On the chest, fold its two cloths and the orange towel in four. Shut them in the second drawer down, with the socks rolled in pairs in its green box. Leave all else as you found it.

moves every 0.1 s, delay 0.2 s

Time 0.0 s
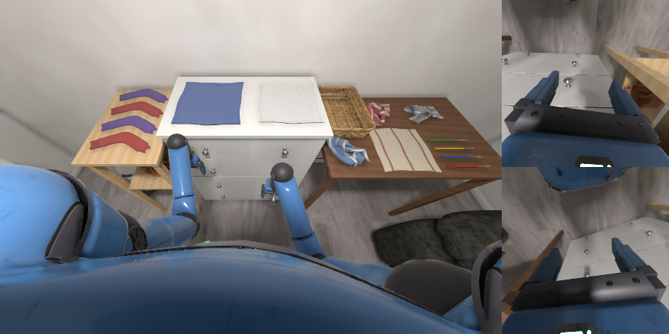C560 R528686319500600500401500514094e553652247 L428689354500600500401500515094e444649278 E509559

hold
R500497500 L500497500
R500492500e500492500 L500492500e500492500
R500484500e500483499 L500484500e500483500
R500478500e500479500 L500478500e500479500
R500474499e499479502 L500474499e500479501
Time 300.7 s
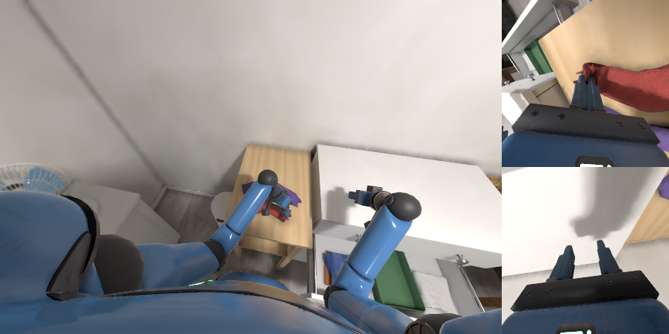C552 R609652333512581557402500520043e566653247 L541681325544586475439549562005e469650278 E511552

L495499504489502490500
L495501504489502490500
L495503504489501491500
L496503504491501493500
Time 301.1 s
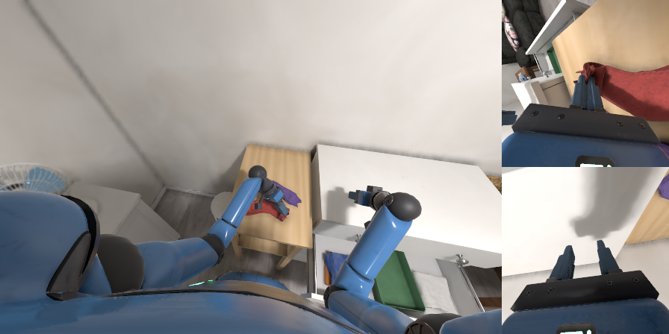C552 R609652333512581557402500520043e566653247 L539681327556573460450568553004e467649282 E511552

L497502503494500495500
L498501501497500497500
L499501500499500499500
L500500500
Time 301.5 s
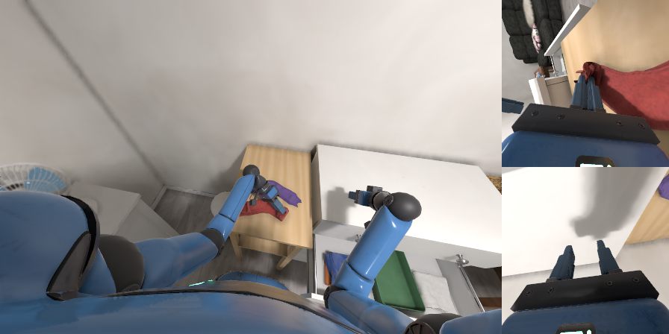C552 R609652333512581557402500520043e566653247 L537682328563560450459580544004e466648286 E511552

hold
hold
hold
L497499502
L495499504500501500510
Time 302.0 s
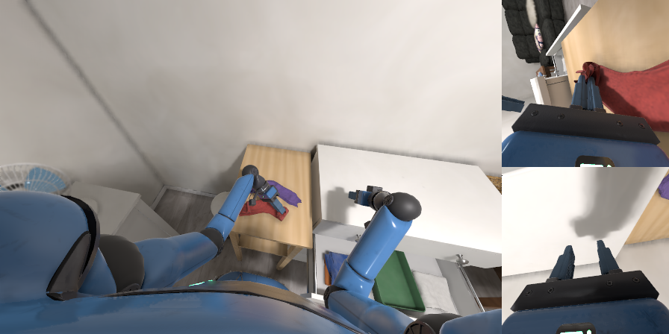C552 R609652333512581557402500520043e566653247 L537682329563559450459581543004e466648286 E511552

L497498503500501500509
L500497500500500500514
L501497498
L500497498
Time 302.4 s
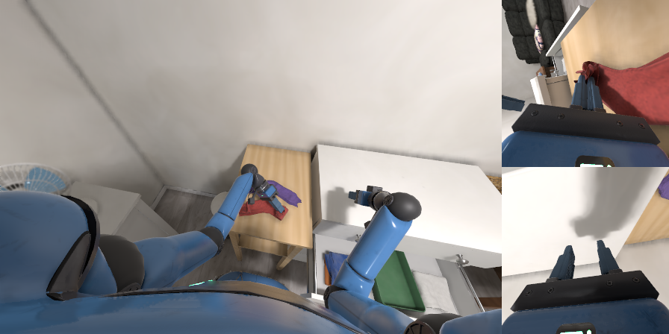C552 R609652333512581557402500520043e566653247 L536682330563559449460580544004e466647287 E511552

L499496500
L497496503
L495495505
L493494506
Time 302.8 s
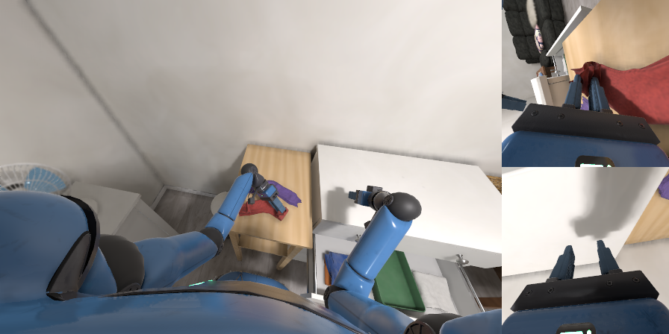C552 R609652333512581557402500520043e566653247 L536680330563559449460580543018e466647287 E511552

L491492506
L491492506
L495494504503499502500
L498496502506499504506
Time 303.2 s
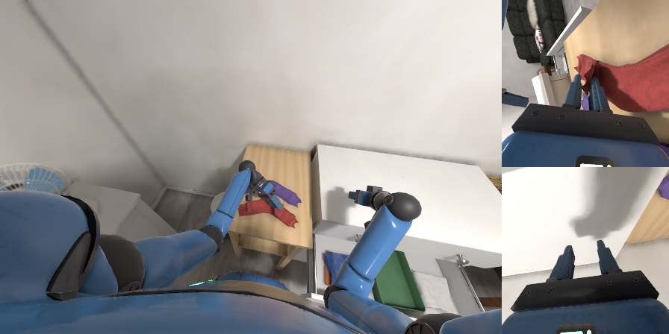C552 R609652333512581557402500520043e566653247 L533678332563559449460581543018e465647288 E511552

L500496500509499507500
L500496500511498509509
L501497499512497510500
L501498499513498510504
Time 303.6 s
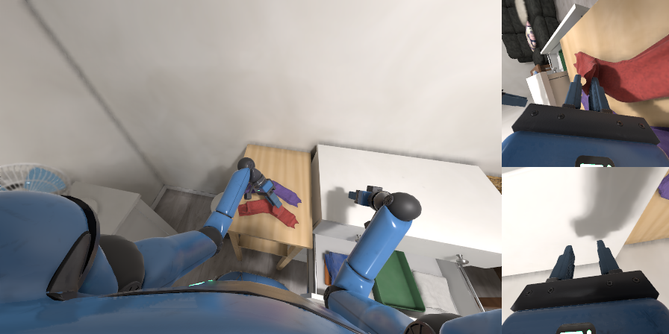C552 R609652333512581557402500520043e566653247 L532675333559569457453572551027e465648286 E511552

L501499499513498510500
L502500499513497510500
L502501498512497510500
L502502497512497511504
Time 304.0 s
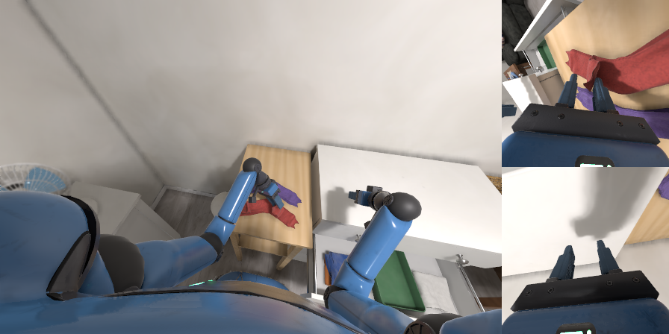C552 R609652333512581557402500520043e566653247 L532675333548584475440552561031e466649281 E511552

L503502497512497511500
L505502496511497510500
L506503495511496510500
L506504494511496511503
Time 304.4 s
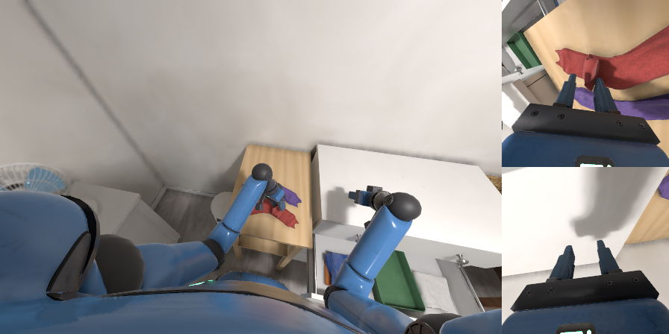C552 R609652333512581557402500520043e566653247 L533675332536593491432532565035e468650277 E511552

L505503495510497509500
L504502497507498506500
L502501498
hold
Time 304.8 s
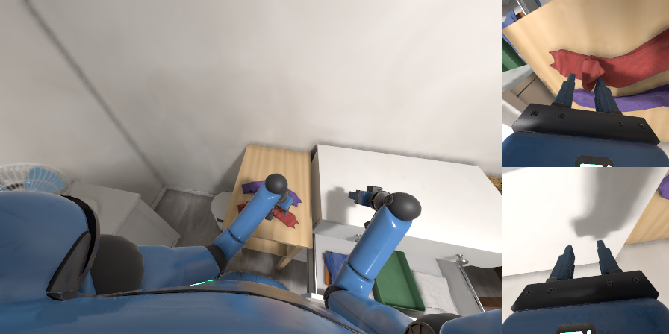C552 R609652333512581557402500520043e566653247 L535677330521597509425511565038e470651273 E511552

hold
hold
hold
hold
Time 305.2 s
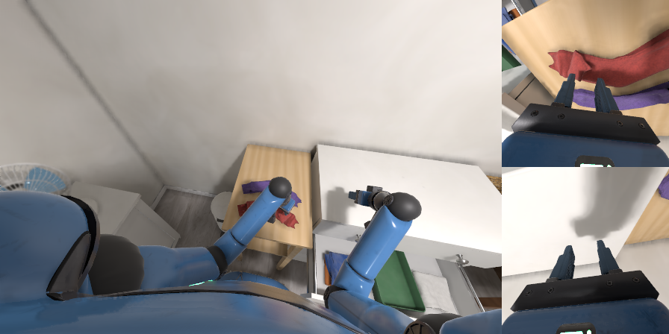C552 R609652333512581557402500520043e566653247 L536677329519598511424507565038e471651273 E511552

hold
hold
L504500496501500501497
L510501491501500502500
L515503487501500504500
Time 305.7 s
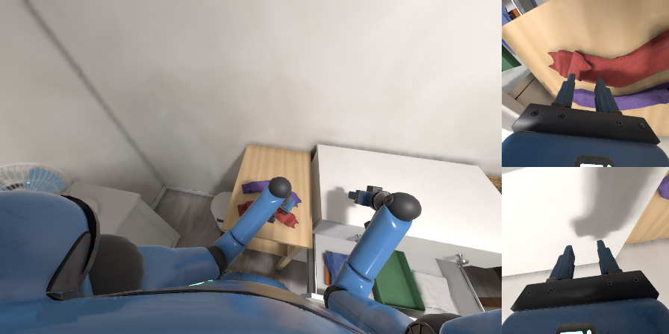C552 R609652333512581557402500520043e566653247 L536677329518598511424507565038e471651273 E511552

L517506484501499505500
L518509484501499505490
L516510486501499505500
L512511489500500504500
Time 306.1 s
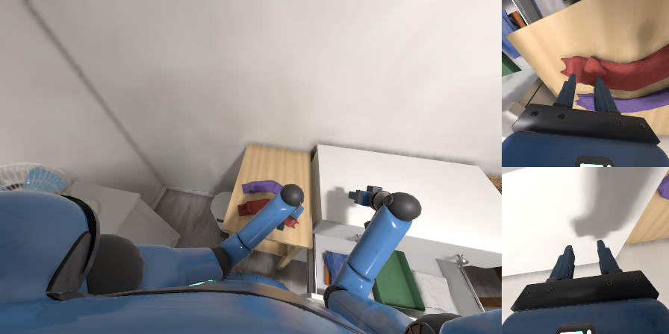C552 R609652333512581557402500520043e566653247 L543679323512598513423501564029e475650272 E511552

L507510493499500503500
L504506497
hold
hold
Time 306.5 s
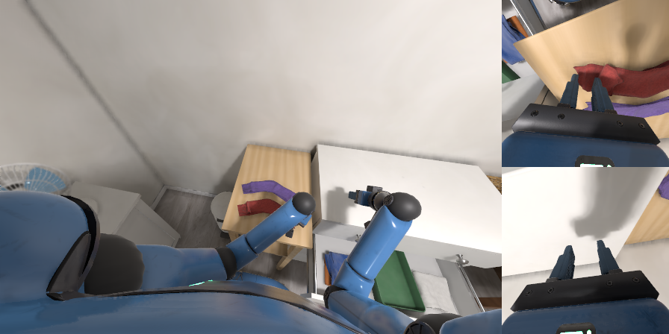C552 R609652333512581557402500520043e566653247 L548684319506599513423496563027e479649271 E511552

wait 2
L499500500
L499505500
L500510500
L500509500
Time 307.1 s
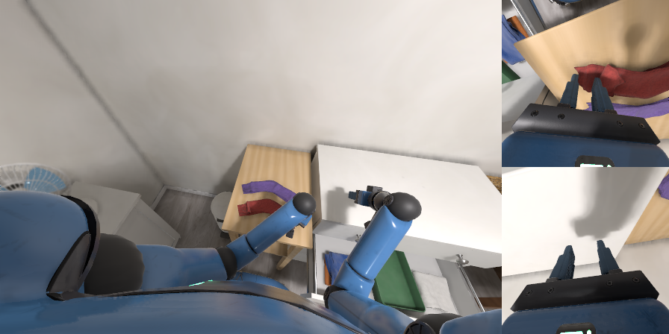C552 R609652333512581557402500520043e566653247 L548684319506599513423497563027e479649271 E511552

L499505500
L499503500
L500503500
L500503500
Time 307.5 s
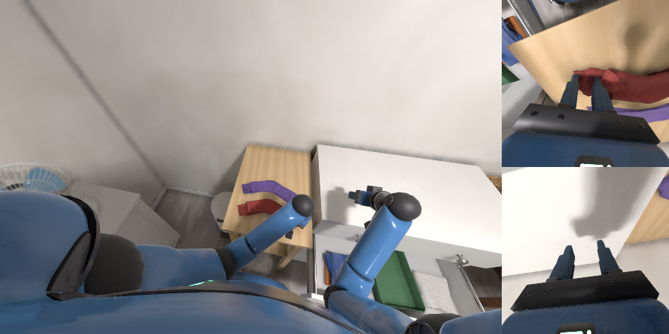C552 R609652333512581557402500520043e566653247 L548688319506599513423497563027e478649271 E511552

L500504500500500500495
hold
hold
L500503500
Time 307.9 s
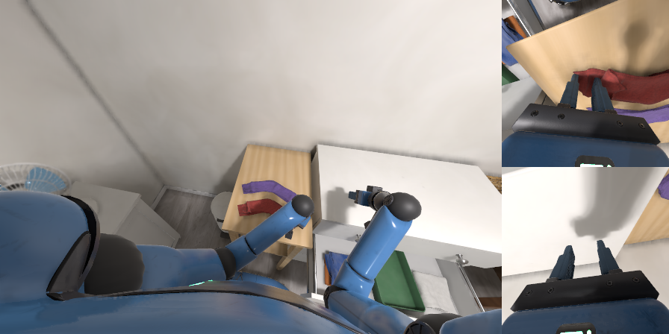C552 R609652333512581557402500520043e566653248 L548688320507599513423497564027e478649271 E511552

L499503500500499501497
L498503501
L498503502501500501495
L497503502
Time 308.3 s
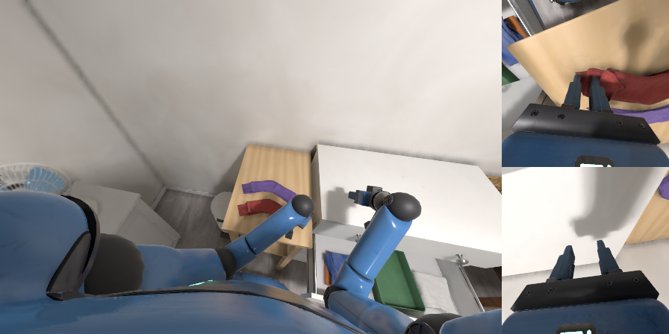C552 R609652333512581557402500520043e566653247 L548688319506599513422497563020e478649271 E511552

L497503501500500500496
L497503502500500501500
L497503502501500501494
L497503501501500501494
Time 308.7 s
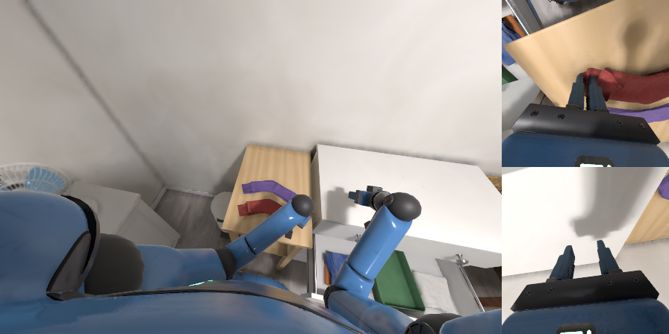C552 R609652333512581557402500520043e566653247 L547688320506599513422496563011e478649271 E511552

L498503501
L498503501
hold
hold
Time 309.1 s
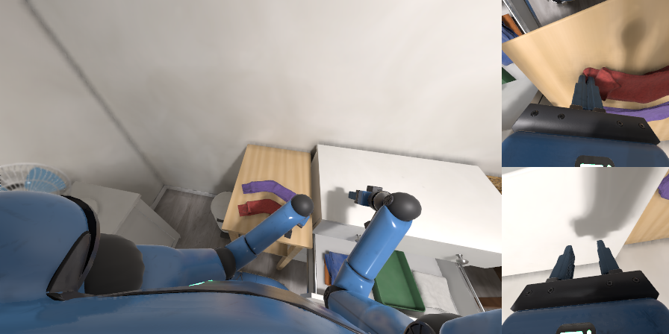C552 R609652333512581557402500520043e566653248 L546688321505599514422495563004e478649271 E511552

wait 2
L499498500498500498500
L498496500496501495500
L498493501495502492500
L497491502493502490500
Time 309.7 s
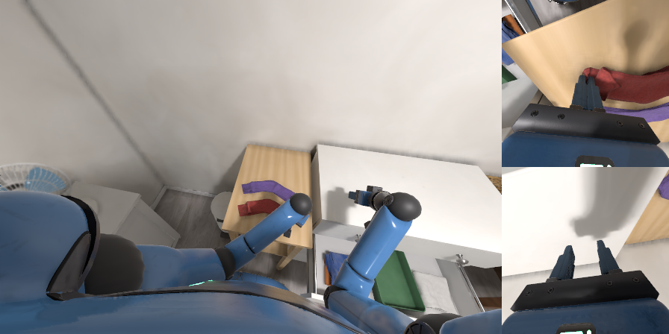C552 R609652333512581557402500520043e566653247 L546687321509599511423500563004e476649271 E511552

L497490502491502489500
L497491502490502489500
L497492503490502489500
L496494504490502489500
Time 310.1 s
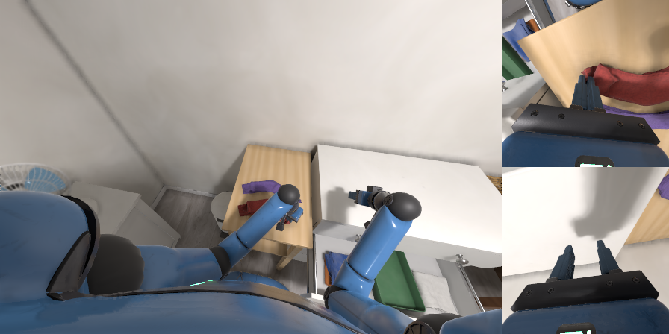C552 R609652333512581557402500520043e566653247 L545683322525597498426520565004e473650273 E511552

L496496504490502489500
L496497504490502489500
L495497504490502490500
L494497504489502490500
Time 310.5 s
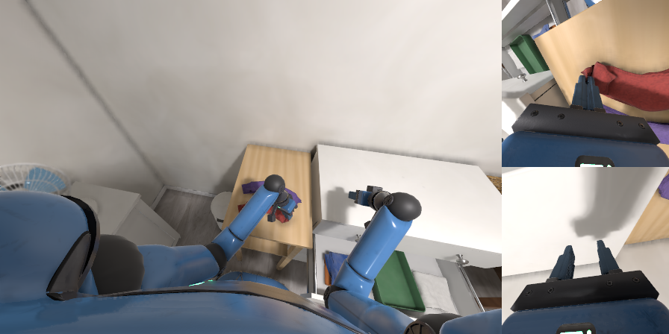C552 R609652333512581557402500520043e566653247 L543681323539591485433539563004e470650275 E511552

L495498505489502489500
L495498505489502490500
L494498505490501491500
L493499506490501491500
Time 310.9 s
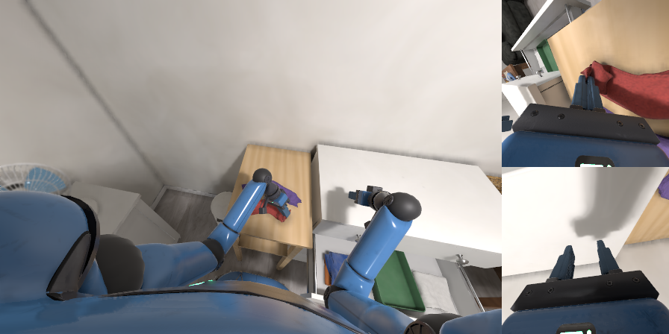C552 R609652333512581557402500520043e566653247 L541680325553578467444562555004e467650279 E511552

L493502506490501491500
L493505506491501491500
L494505505492501493500
L496503504494501495500
